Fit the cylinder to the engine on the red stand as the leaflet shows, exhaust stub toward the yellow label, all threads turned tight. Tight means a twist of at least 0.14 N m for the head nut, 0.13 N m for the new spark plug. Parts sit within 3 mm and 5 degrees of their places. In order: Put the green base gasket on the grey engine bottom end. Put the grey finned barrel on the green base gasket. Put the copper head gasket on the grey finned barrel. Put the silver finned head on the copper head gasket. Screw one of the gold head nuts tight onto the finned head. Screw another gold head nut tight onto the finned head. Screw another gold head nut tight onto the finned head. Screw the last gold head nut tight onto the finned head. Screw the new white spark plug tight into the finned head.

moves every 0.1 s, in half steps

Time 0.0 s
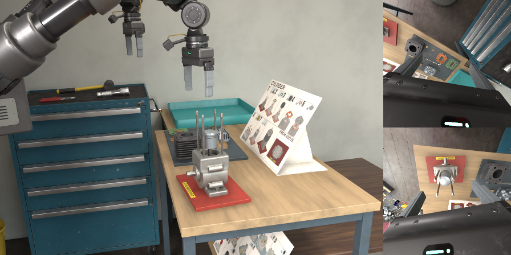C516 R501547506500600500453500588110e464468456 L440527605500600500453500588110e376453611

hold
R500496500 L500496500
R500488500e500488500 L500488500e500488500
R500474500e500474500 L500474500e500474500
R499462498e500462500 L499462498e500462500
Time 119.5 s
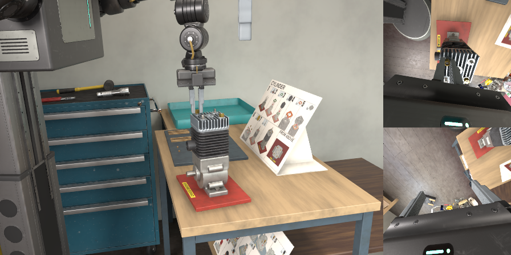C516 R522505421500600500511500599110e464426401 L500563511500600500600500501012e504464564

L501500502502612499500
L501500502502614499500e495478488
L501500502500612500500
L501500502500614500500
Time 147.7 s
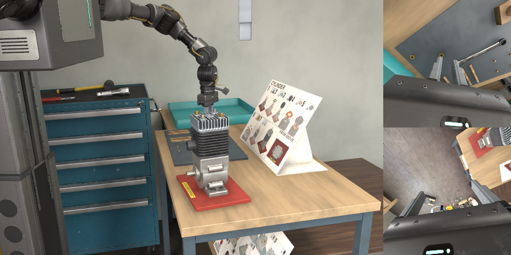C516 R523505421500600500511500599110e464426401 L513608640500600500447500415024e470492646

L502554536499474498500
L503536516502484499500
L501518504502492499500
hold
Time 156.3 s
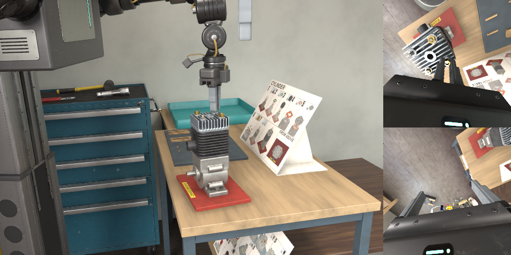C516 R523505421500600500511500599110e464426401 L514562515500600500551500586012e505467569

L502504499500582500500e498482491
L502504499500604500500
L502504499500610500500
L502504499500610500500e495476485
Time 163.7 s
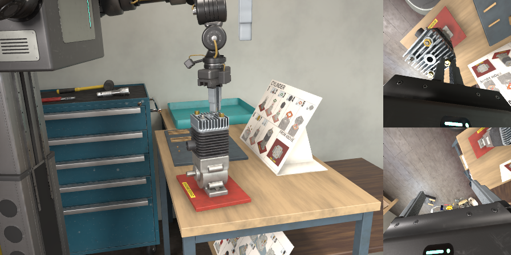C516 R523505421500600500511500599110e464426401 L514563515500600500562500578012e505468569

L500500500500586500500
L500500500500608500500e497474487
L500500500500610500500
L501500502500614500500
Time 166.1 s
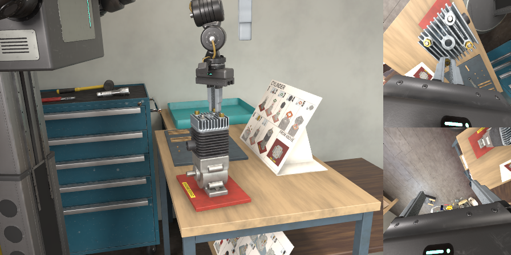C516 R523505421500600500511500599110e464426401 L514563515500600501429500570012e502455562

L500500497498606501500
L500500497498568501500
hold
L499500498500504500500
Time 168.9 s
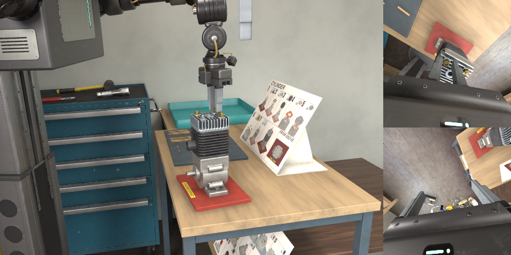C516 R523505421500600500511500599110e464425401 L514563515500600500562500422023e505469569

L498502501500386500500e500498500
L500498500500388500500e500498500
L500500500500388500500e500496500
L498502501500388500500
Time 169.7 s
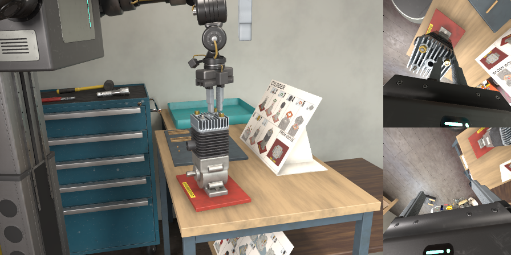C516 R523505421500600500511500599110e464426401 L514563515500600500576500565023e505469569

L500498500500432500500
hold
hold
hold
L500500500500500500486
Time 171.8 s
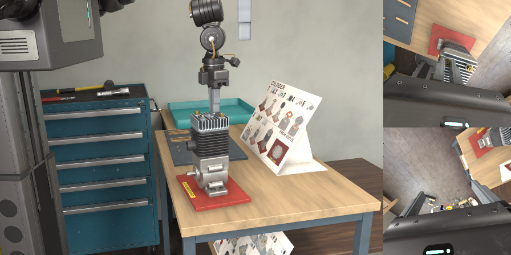C516 R522505421500600500511500599110e464426401 L513563515500600500536500407012e503456563

L504500499500614500500e499496498
L504500499500612500500e500502497
L504500499499612498500e500500500
L504500499499610498500e501502504
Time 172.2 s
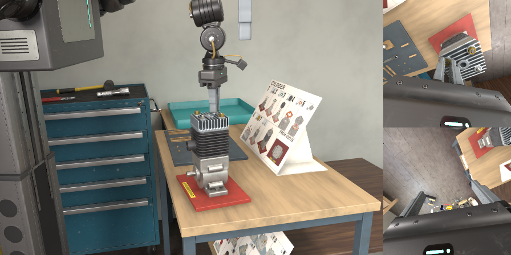C516 R522505421500600500511500599110e464426401 L513563515500600500449500414012e502455562

L504500499499612498500
L503500497500612500500e501502502
L503500497500612500500
L503500497498614501500e501504504
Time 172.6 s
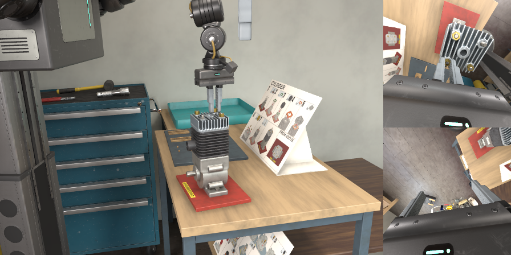C516 R523505421500600500511500599110e464426401 L513563515500600501403500477012e502455562

L502500496497614500500
L502500496499612498500e501506502
L502500496500612500500
L500500497498612501500e502506506
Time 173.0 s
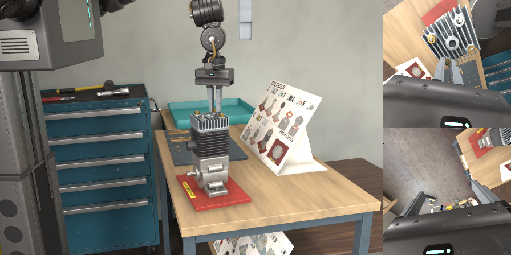C516 R523505422500600500511500599110e464426401 L514563515500600501416500554012e502455562

L500500497498612501500
L500500497500606500500
L500500497500568500500
L499500498500526500500
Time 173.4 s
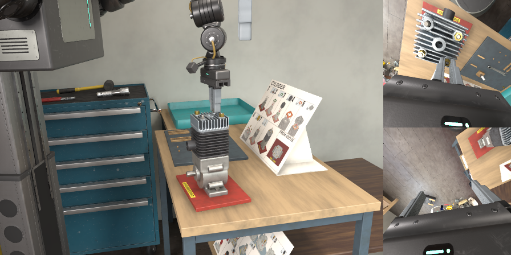C516 R522505421500600500511500599110e464426401 L514563515500600500462500592012e502453561

hold
hold
L499500498500500500511
hold
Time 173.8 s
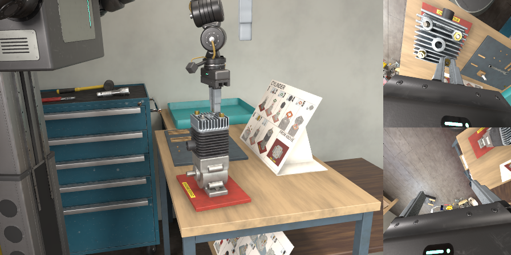C516 R523505421500600500511500599110e464426401 L514563515500600500462500593012e502453561

hold
hold
L500500500500492500500
L500500500500454500500
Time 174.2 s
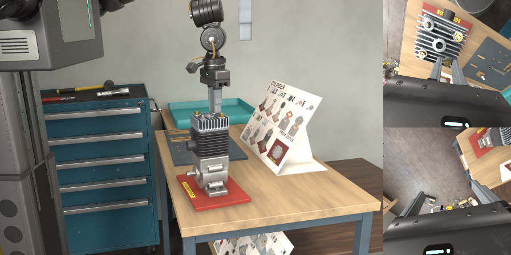C516 R523505421500600500511500599110e464426401 L514563515500600500458500591023e502453561

L500500500500414500500
L500500503500392500500
L501500502500388500500
L500500500500388500500
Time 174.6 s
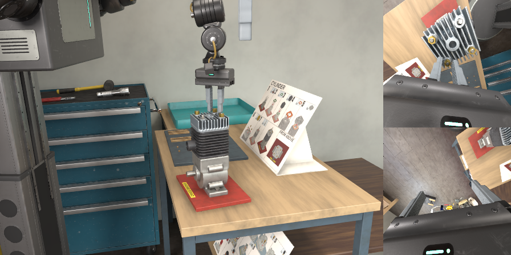C516 R523505421500600500511500599110e464426401 L514563515500600500411500546023e503458564

L500500500500388500500
L500500500500388500500
L500500500500388500500e504520510
L500500500502388499500
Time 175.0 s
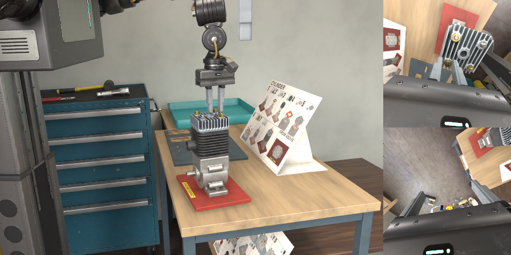C516 R523505421500600500511500599110e464426401 L514563515499600500405500468023e504463567

L498500501502388499500
L497500500500388500500
L500498500499388498500
L500500500500388500500
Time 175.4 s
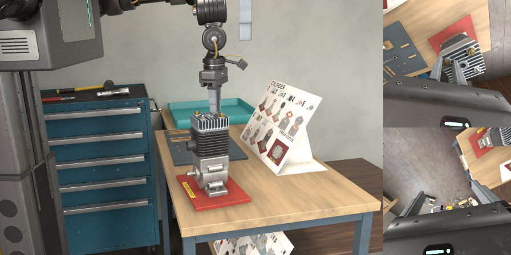C516 R523505421500600500511500599110e464426401 L514563515500600500467500405023e505469569

L500500500500388500500e500500500
L499500498500388500500
L499498498502388499500e499492493
L498500501500388500500e499496496
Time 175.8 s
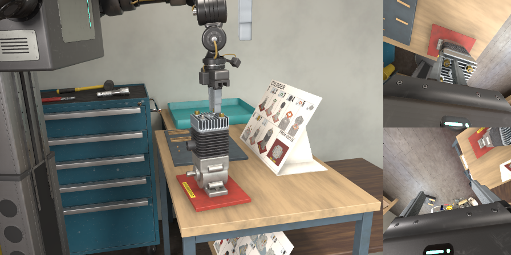C516 R523505421500600500511500599110e464426401 L514563515500600500536500407023e505469569

L500500500500388500500e500498500
L500502503500388500500e500500500
L501500502500388500500
L500498500500388500500e500502500
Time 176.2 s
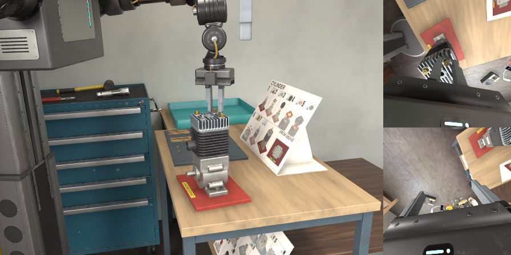C516 R523505421500600500511500599110e464426401 L514563515500600500596500471023e505469570

L497500500500386500500e499498496
L499498498500388500500e500498500
L500500500500390500500e500496500
L501500502500390500500
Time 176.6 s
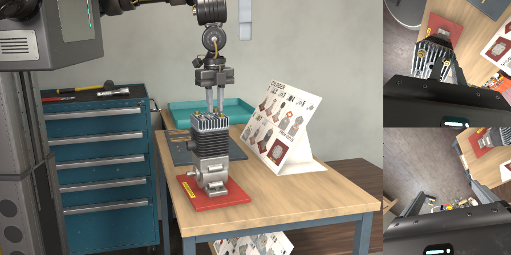C516 R523505421500600500511500599110e464426401 L514563515500600500587500549023e505469569

L500500500500394500500
L498500501500432500500
L500500500500474500500e500502500
hold
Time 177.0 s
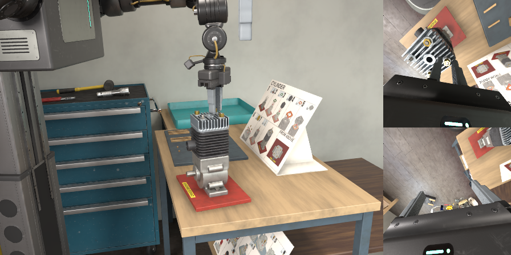C516 R523505421500600500511500599110e464426401 L514563515500600500561500579023e505471570

hold
L499500498500500500486
hold
hold
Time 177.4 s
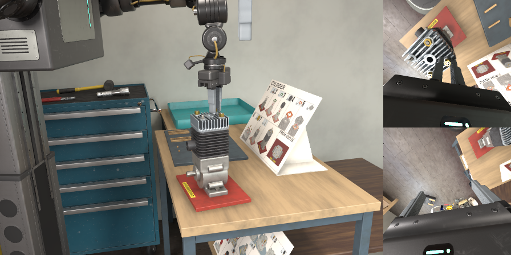C516 R523505421500600500511500599110e464426401 L514563515500600501561500580012e505471570

hold
L498500501500508500500
L498500501500546500500
L498500501500586500500e499482496
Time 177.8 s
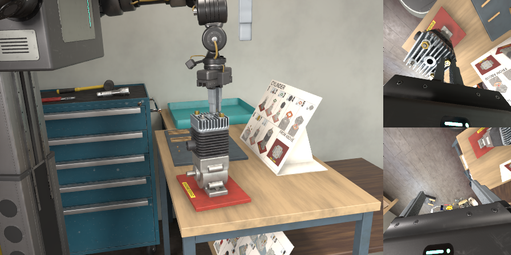C516 R523505421500600500511500599110e464426401 L514563515500600500570500571012e505471570

L498500501500608500500
L498500501500612500500e498472494
L501500502500612500500
L501500502500612500500
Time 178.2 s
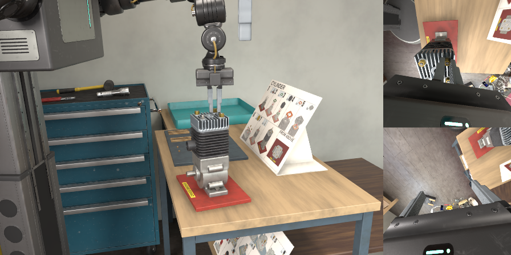C516 R522505421500600500511500599110e464426401 L513563515500600500600500490012e505466568

L501500502500612500500e495472485
L501500502500612500500
L503500503500612500500
L504500502502612499500
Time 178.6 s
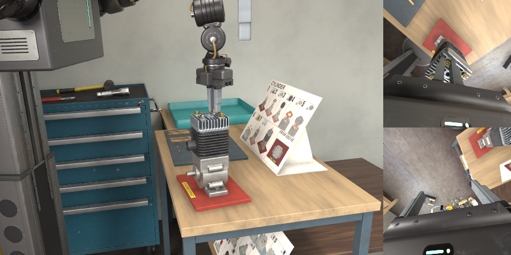C516 R522505421500600500511500599110e464426401 L513564515499600500562500422012e504461566

L504500502502612499500e493470482
L504500502500612500500
L504500499500612500500
L504500499499612498500e498492494
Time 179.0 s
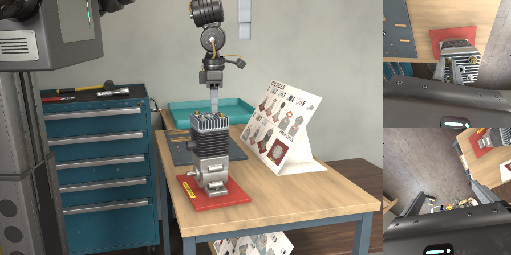C516 R522505421500600500511500599110e464426401 L513564515499600501487501401012e502456562

L504500499499612498500e500498500
L504500499499612498500e501504502
L504500499499614498500
L503500497500612500500e500502500
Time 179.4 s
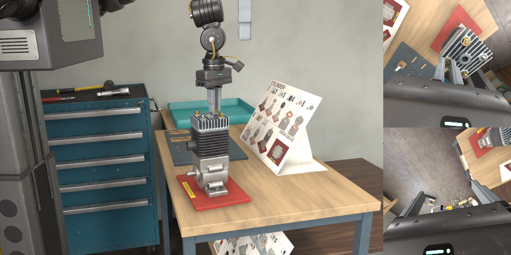C516 R522505421500600500511500599110e464426401 L513564515500600500419500441012e502455562

L503500497500612500500
L503500497500612500500e501504504
L502500496497612500500
L502500496498612501500e502506506
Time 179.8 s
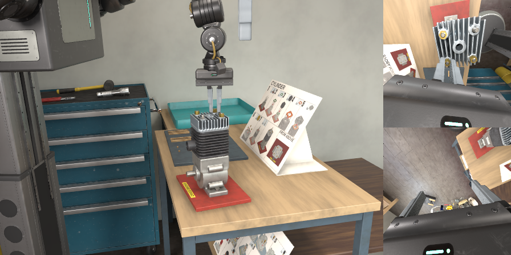C516 R523505421500600500511500599110e464426401 L513564515500600501400500508012e502455562

L502500496500612500500
L500500497500612500500e501504502
L500500497498612501500
L500500497498606501500
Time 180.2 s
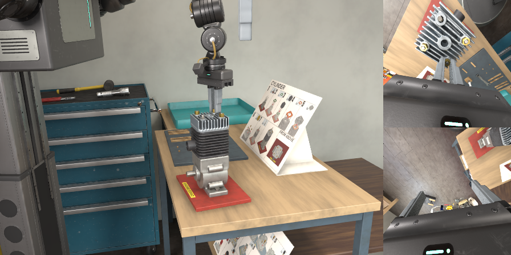C516 R523505421500600500511500599110e464426401 L514564515500600500444499583012e502455562

L500500497500570500500
hold
hold
L499500498
L499500498500500500511
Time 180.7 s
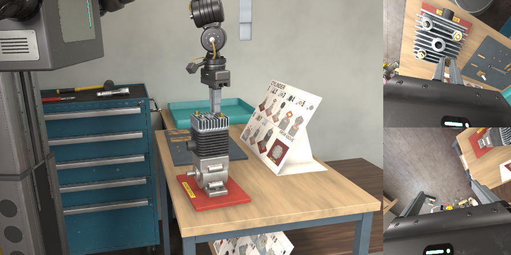C516 R523505421500600500511500599110e464426401 L514564515500600501462499593012e502454561

hold
hold
hold
L500500500500492500500
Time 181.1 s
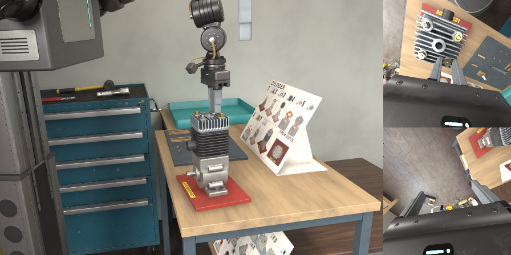C516 R523505421500600500511500599110e464426401 L514564515500600501462499593023e502454561

L500500500500454500500
L500500500500414500500
L500500503500392500500
L501500502499388498500
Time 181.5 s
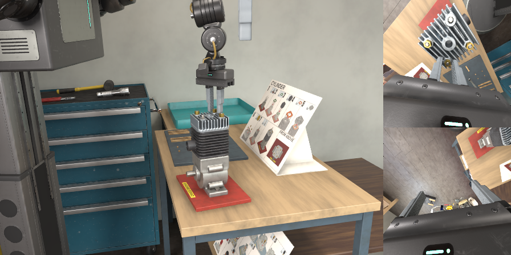C516 R523505421500600500511500599110e464426401 L514564515500600500416500555023e503457563

L500500500499388498500
L500500500500386500500
L498500501500388500500e504522507
L500500500500388500500
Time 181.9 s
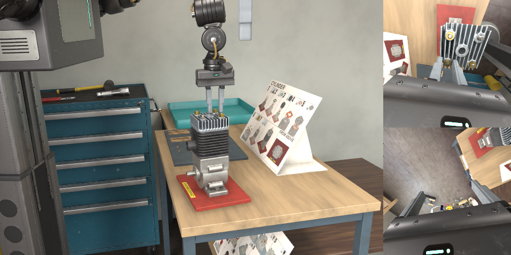C516 R523505421500600500511500599110e464426401 L514564515500600500403500477023e504462567

L500498500500388500500
L498500501500388500500
L498500501500388500500
L500500500500388500500
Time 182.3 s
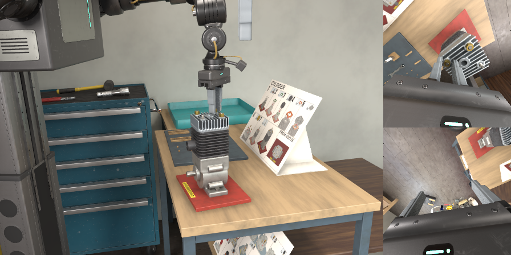C516 R523505421500600500511500599110e464426401 L514564515500600500449500414023e505468569

L500500500500388500500e500520500
L500500500502390499500e500500497
L499500498500390500500e499498496
L499500498500388500500e500496500
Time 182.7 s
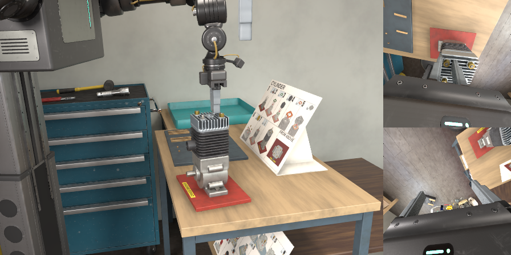C516 R523505421500600500511500599110e464426401 L514564515500600500526500403023e505469570

L498500501500388500500e500498500
L501498502500386500500e500498500
L500500500500388500500e500500497
L500500500500388500500e500504500
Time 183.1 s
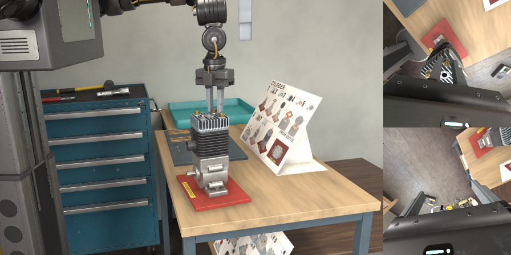C516 R523505421500600500511500599110e464426401 L514564515500600500583500444023e505469569

L500500500500390500500e500500500
L498502501500388500500e500500500
L500498500500388500500e500502500
L498500501500388500500e500496500
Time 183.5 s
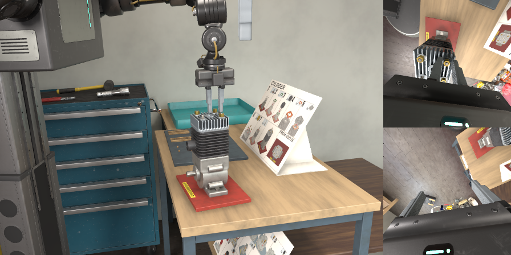C516 R523505421500600500511500599110e464426401 L514564515500600500595500530023e505470569

L500500500500388500500
L499500498500394500500
L500500500500432500500
L501500502500474500500
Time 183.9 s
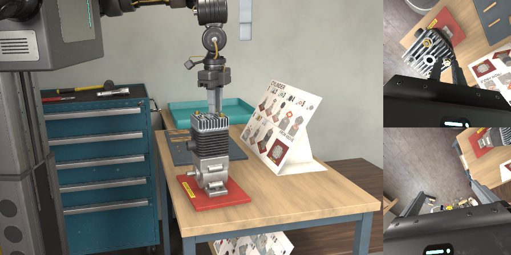C516 R523505421500600500511500599110e464426401 L514564515500600500561500579023e505472570

L500500500
hold
L498498501500500500486
L498500501
hold
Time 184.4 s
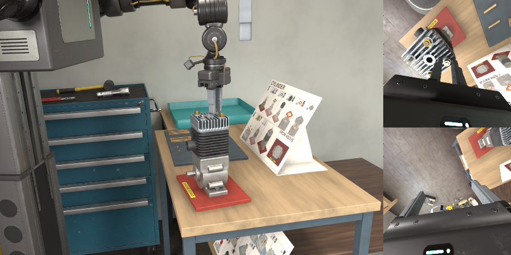C516 R523505421500600500511500599110e464426401 L514564515500600501561500579022e505472570

hold
L500500500500508500500e499492496
L500500500500542500500e499484496
L500500500500580500496
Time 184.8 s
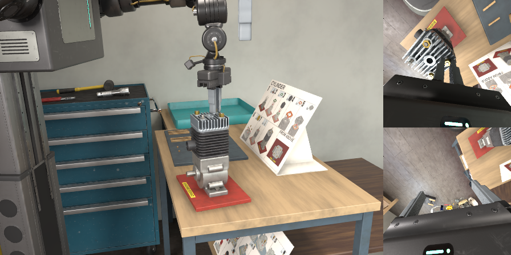C516 R522505421500600500511500599110e464426402 L514564515500600501565500576012e505470570

L500500500500600500500
L500500500500604500500
L500500500500604500500e498474491
L501500502500606500500
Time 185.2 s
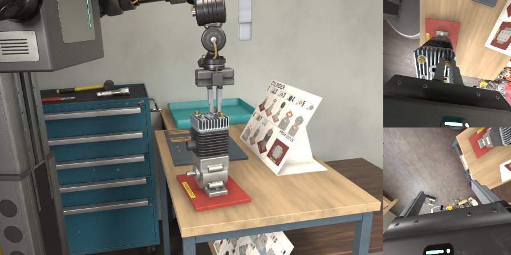C516 R522505421500600500511500599110e464426401 L513564515500600500599500517012e505466568

L501500502500606500500
L501500502500604500500e496476493
L503500500500604500500
L503500500500604500500
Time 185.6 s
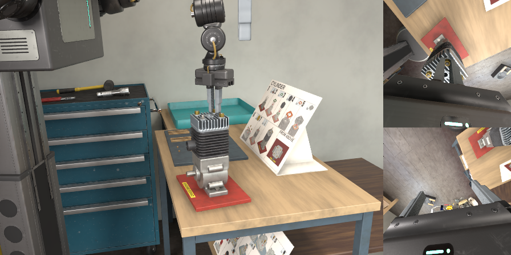C516 R522505421500600500511500599110e464426401 L513564515500600500578500437012e504462566

L503500500500604500500e494474484
L503500500500602500500
L503502500500604500500
L503502500500606500500
